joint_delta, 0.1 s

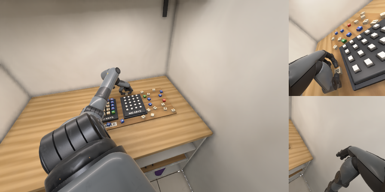R joints 95 68 -53 136 85 -98 89, 449 -54 409, 0 1 -100, 100 -1 0, 96, tips 17 -13 122, 29 106 123, 6 107 125, -18 107 121. L joints 6 47 35 65 64 -78 -56, 435 681 17, 0 0 -100, -97 25 0, 5, tips 17 -32 107, 25 -63 109, 6 -44 70, -13 -40 62. Torso joints 665. Base. Head 50 42. Camera 104 64 607, 48 57 -67, 76 -65 0

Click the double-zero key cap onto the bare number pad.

L500500500500500500500495t503481490i498520487m500500497r500500498 B500500500
